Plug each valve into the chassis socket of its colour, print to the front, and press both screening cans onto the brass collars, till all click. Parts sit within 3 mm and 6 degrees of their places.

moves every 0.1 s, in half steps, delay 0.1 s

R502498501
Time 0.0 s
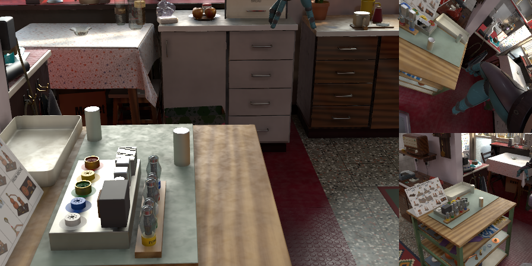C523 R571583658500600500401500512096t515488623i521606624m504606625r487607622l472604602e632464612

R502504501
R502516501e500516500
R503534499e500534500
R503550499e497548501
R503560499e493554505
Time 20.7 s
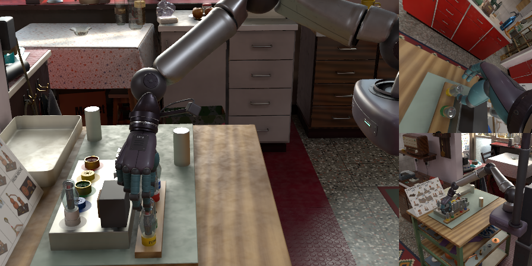C523 R477640499500600500485500401043t515518624i524576625m506576625r490540566l479539559e539547575

R500532504
R502536505
R501530503
hold
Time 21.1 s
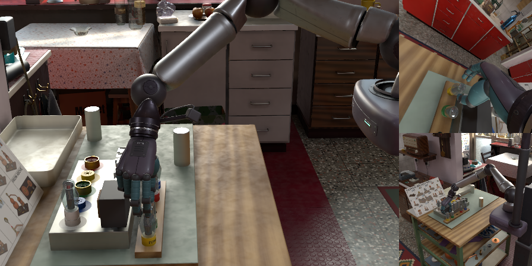C523 R477645499500600500485500401043t515518624i524576625m506576625r490540566l479539559e538551575

R502506501
hold
hold
hold
R502500501t500506500i500494500m500495500
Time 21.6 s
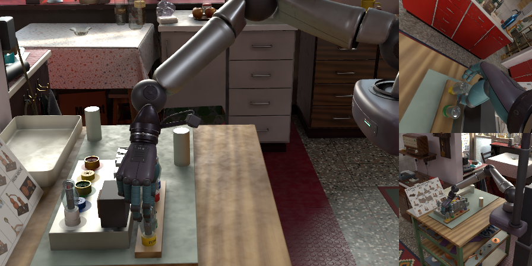C523 R477647500500600500485500401043t515518624i524576625m506576625r490540566l479539559e538551575

Rt500512500i500488500m500489500
Ri500488500m500489500
R502500501t500510500i500494500m500490500
Rt500503500i500495500m500496500
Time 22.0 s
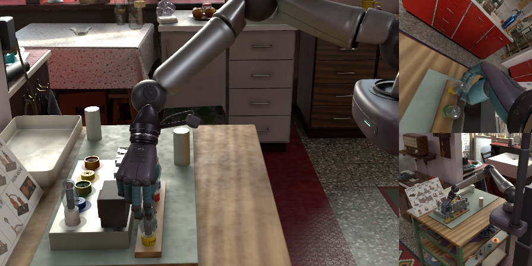C523 R477647500500600500485500401022t515528624i524565626m506566625r490540566l479539559e538552575

Rt500499500i499498500m500501500
Rt501511497i499492498m500495498r500500499l500500499
R502496501t502525491i498488495m500489495r500500497l501500497
R502480501
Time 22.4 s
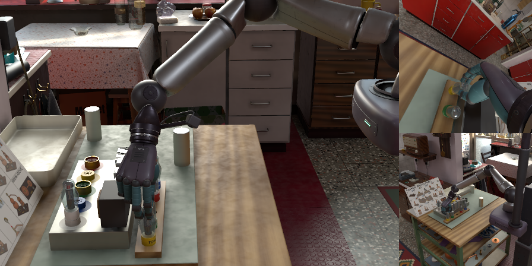C523 R477647500500600500485500401019t515529624i524563626m506564625r490540565l478539559e538552575

R502456501i498488496m499489496r500500497l501501497e509482509
R501420503499504502500r500500497l501500498e517456511
R498394508500508500500t503522492i498487496l500500498
R490376515500518500500t503524492i497486496m500488495r500500497l500500498
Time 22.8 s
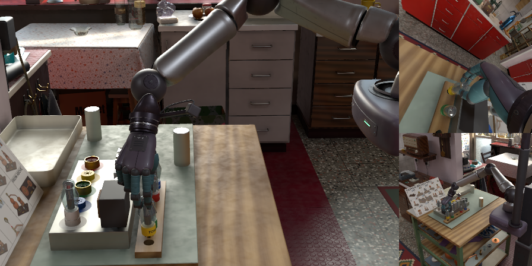C523 R476639500500600500484500401017t515531624i524563625m505564625r490540561l479540555e539548576

R485376526500526500500t504527490i497485495m500486494l500500498
R476390535500536500500t504529488i497484494m500485493r500501497l500501498
R474412539500542500500l500501498
R470436543500546500500t503527489i498485494m500487494
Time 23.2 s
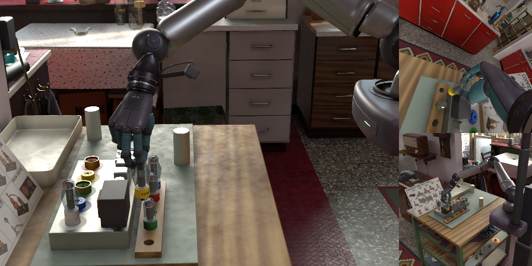C523 R473618504500600500468500405017t515531624i524562626m506563625r490541558l479540553e545533577

R470454543500548500500t503525490i497486495r499501499l500501499
R470468543500548500500t503524491i497486495m500488495l500501499
R470478543500546500500t503523492i497487496r500501499
R470486543500546500500r500501499
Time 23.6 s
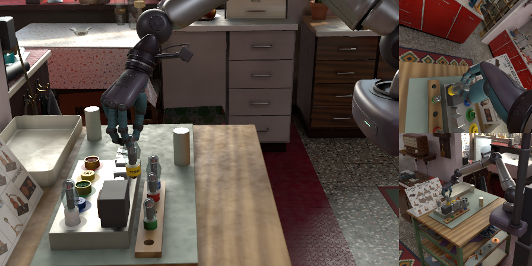C523 R468611512500600500442500418017t515530624i524562625m506563625r490542557l478541551e551523575

R470490543500546500500
R471496541500548500500t503522492m500489495r500501499
R472500544501548503500t503521493i498488496
R471504541501548503500
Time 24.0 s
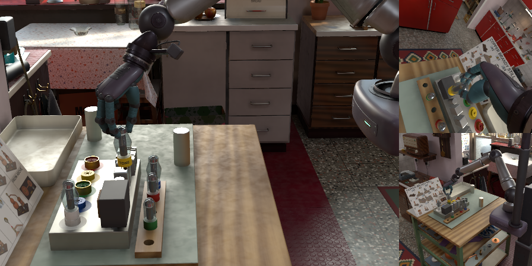C523 R462610520501600500419500441017t515530624i524562626m507563625r490543556l478542551e554516569

R470506543502546501500
R470508543500546500500m499490496
R470510543500546500500
R472514544502548501500
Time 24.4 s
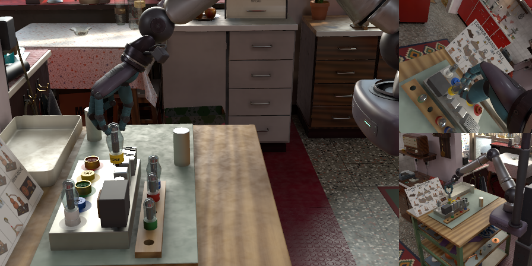C523 R456612527501600500406500466018t515530624i524562626m506563625r490543556l478542551e553513560

R472514544502548501500
R470514543502548501500t503523492i498487495m500489495
R470514543502548501500
R470514543502546501500
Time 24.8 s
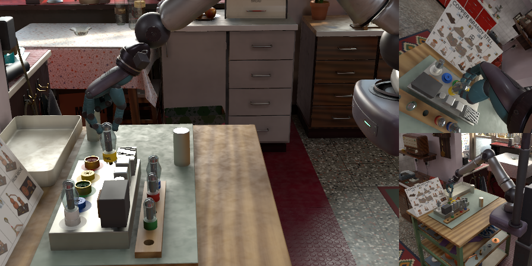C523 R451615535501600500400501494017t515530624i524562625m506563625r490543556l478542551e551513548

R470512543501546503500
R470514543499546502500t503525491m499488495
R470516543500548500500i498486496
R470516543502548501500
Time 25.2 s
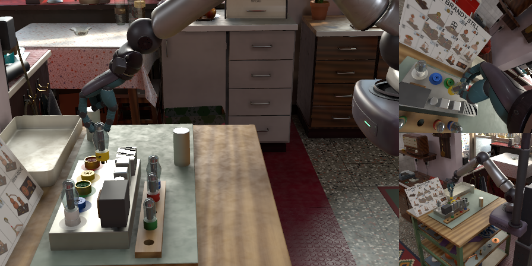C523 R446617541500600499402500518017t515530624i524562625m506563625r490543556l478542551e548515539

R471516541502548501500i497486495
R471518541502546501500
R473518542500546500500t503522492i497488495m500489495
R472520544500546500500m500490496
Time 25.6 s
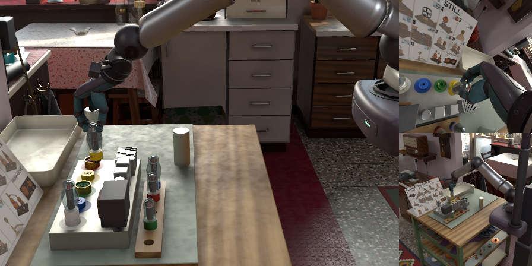C523 R440620549500600500411500546017t515530624i524562626m505563625r490543556l478542551e543523530

R472520544502548501500
R473522542502546501500t503524491i498487495m500489495
R474526541502546501500t503525491i498486495m500488495
R479530534500538500500t503526490
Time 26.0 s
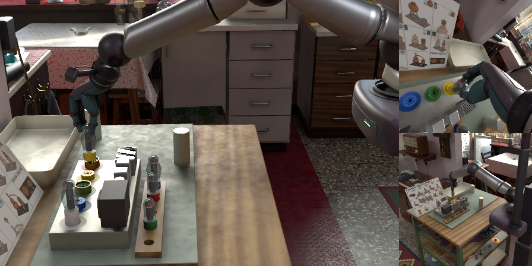C523 R435624556500600500427500569017t515530624i524562625m505563625r490543556l478542551e538534525

R485534526500530500500i498485495
R493524514
hold
Rt503525491i497486495
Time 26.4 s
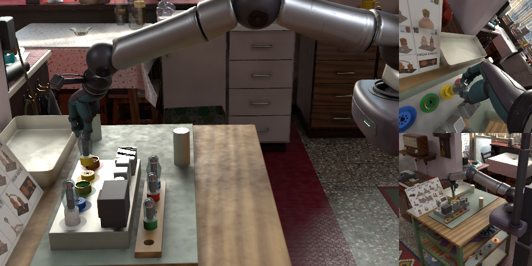C523 R432629560501600500439500580017t515530624i525562625m506563625r490543556l478542551e533546526

Rt502524491i497487495
Rt502523492m500489495
hold
R504502502500504500500t503522492i497488496
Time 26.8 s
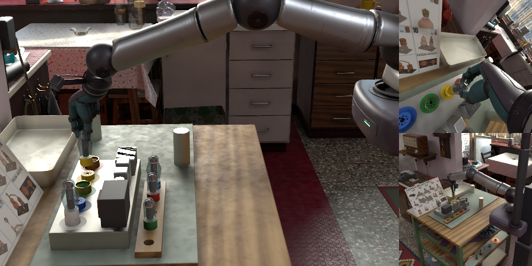C523 R432630560500600500440500580017t515530624i525562625m506563625r490543556l478542551e533546526

R503506504501508503500
R503512504501510503500
R503516504i498487496
R503520504
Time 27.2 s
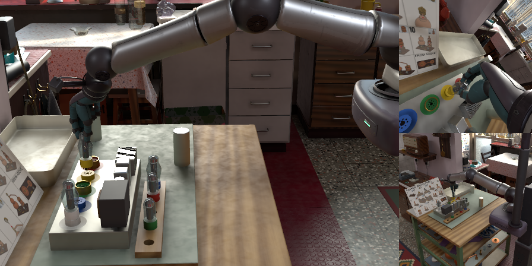C523 R432631560499600500443499582017t515530624i524562626m506563625r490543556l478542551e533548525

R504522502
R504524502
R504526502
R504526502t502521493
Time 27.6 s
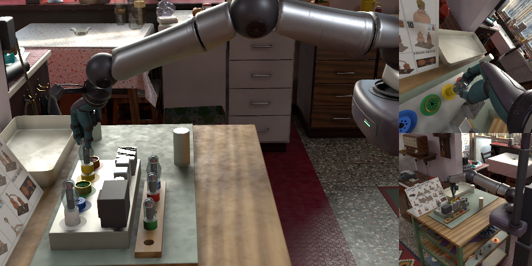C523 R432636560499600501444499583017t515530624i524562626m506563625r490543556l478542551e532551525

R505524503
R508530502
R508534502t503522493
R508534502t503525491i497487495
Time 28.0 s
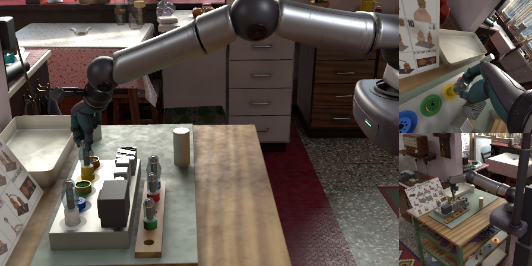C523 R432636560498600501443498582017t515530624i524562626m506563625r490543556l478542551e532552525

R507532504t503528489i497486495m500488495
R507528504t503530488i497485494m500486494
R506518505t504532487i497484494
R505506504m500485494
R505496504
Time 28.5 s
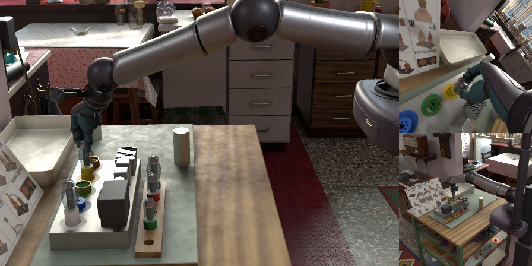C523 R432637560498600501443498582017t515530624i524561625m506563624r490543556l478542551e532552525

R505492504
R505492504t503531487m499486494
Rt503529489i498486495m499487494
Rt503527490m499488495
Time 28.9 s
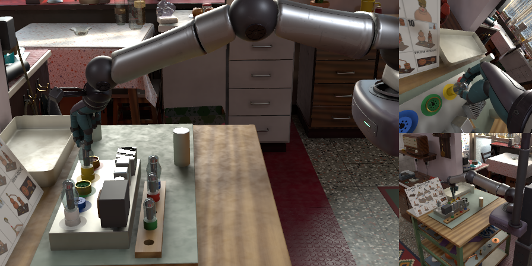C523 R432636560499600501444499583017t515530624i524561625m506563625r490543556l478542551e532551525

Rt503525491i498487495m500489495
Rt502523492i497488496
Rt501517495i498491497m500493497
R503496504t500506499i499497499m500497499
R503494504t500499500i500501500m500501500
R503478504t500497500i500503500m500503500
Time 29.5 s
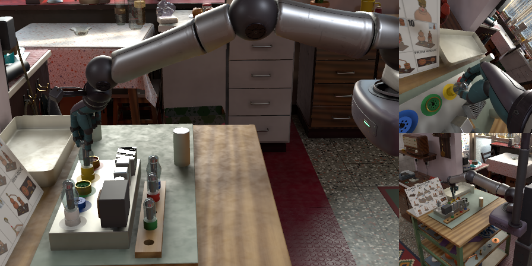C523 R432636560499600501444499583019t515528624i525562626m506563625r490543556l478542551e532551525

R507458499500502500500t500496500i500505500m499505500
R529450476500510500500t500488499i500514499m500512500r500498504l500498504
R555458447500518500500t500490500i499512500r500499504l500499503
R575476423500524500500t500494500i499507500r500498507l501498506
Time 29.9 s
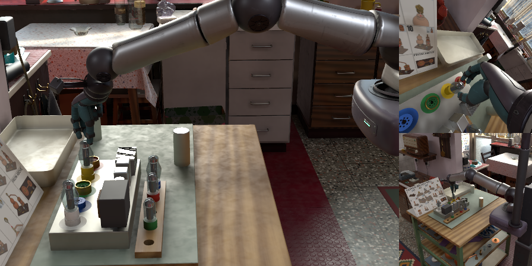C523 R436629557499600500448499585041t515518624i525575625m506574625r490541559l478540554e535544521

R587494413500528500500
R593508410501530498500r500500504l501499504
R593516410501530498500r500500502e544478424
R593520410498530499500r500500502l500500502e542486427
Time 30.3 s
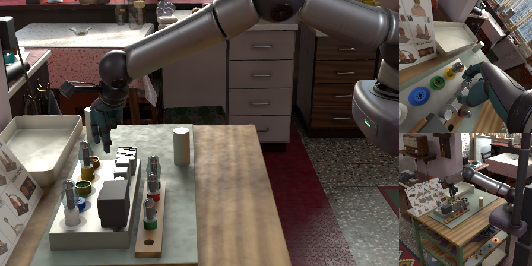C523 R451630541499600501463499593044t515517624i524576625m506576625r490541564l479539558e543538505

R592522411498530499500e541490433
R589526412499530497500r500500501
R586532415501530498500
R580540423501528498500
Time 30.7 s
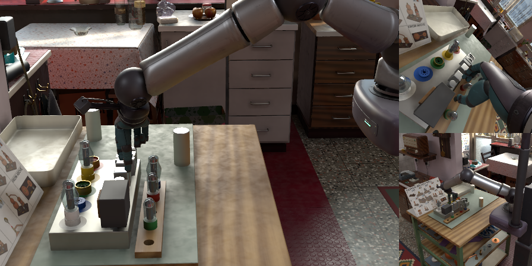C523 R466634525500600500481500598044t515517624i524576625m506576625r490541566l479539560e551537494

R571546432500524500500
R551550454498518499500
R531548473498514499500
R514534489
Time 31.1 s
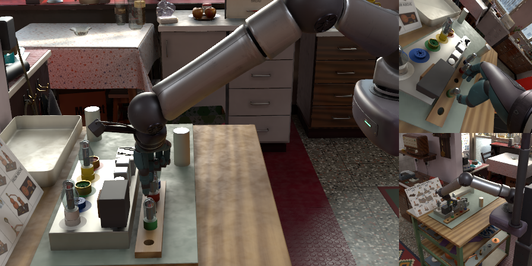C523 R475642516500600501492499600044t515517624i524576625m506576625r490541566l479539560e554539487

R506516496
hold
hold
hold
hold
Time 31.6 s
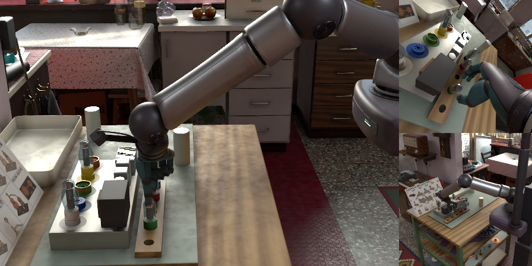C523 R476645514500600500494500600044t515517624i524576625m506576625r490541566l479539560e554542487

hold
hold
R501498503
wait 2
R502518505
R501536507
R502542505
R501532503
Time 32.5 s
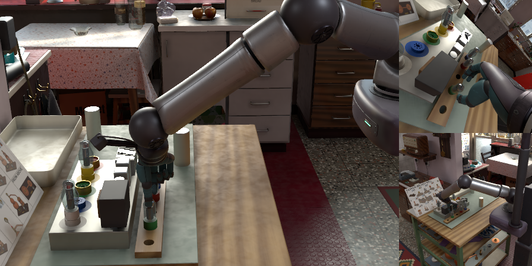C523 R476650515500600500494500600044t515517624i524576625m506576625r490541566l479539560e552545487

R501518503
hold
hold
hold
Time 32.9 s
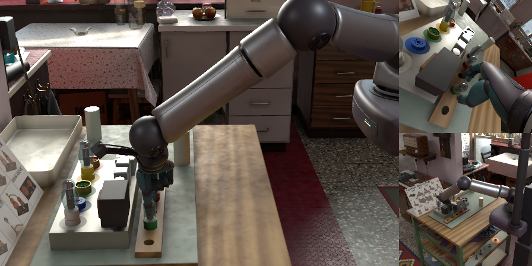C523 R476652515500600500494500600044t515517624i524576625m506576625r490541566l479539560e552547487

R504500502t500506500i500494500m500495500
R504502502t500512500i500488500m500489500
Rt500512500i500488500m500489500
Rt500511500i500494500m500490500
Rt500499500i500499500m500495500
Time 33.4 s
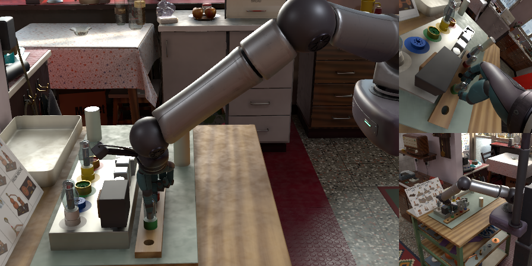C523 R476652515500600500494500600023t515527625i524565626m506565625r490541566l479539560e552547486

Rt500505498i499495499m500498499
Rt501518494i498490497m500494497r500500498l500501498
R501496503t502526491i498487496m500491496r500500497l501500497
R501478503l501500497
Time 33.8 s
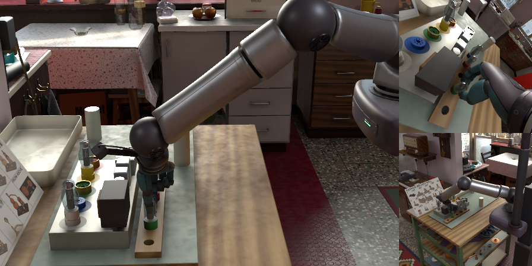C523 R476653515500600500494500600020t515528624i524564626m506564625r490541565l478539559e552547486

R501454503i498487496m500490496r500500497l501501497
R498420504500494500500r500500497l501500498
R493392505500488500500l500500498
R486380511500478500500t503523493r500500497l500500498
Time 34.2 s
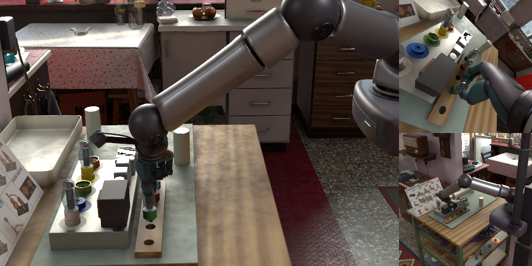C523 R476644515500600500493500600020t514529624i524564626m506564625r490541561l479540555e553543487

R476382517500468500500
R469402523500458500500r500501497l500501498
R466424524500454500500
R466446524500452500500
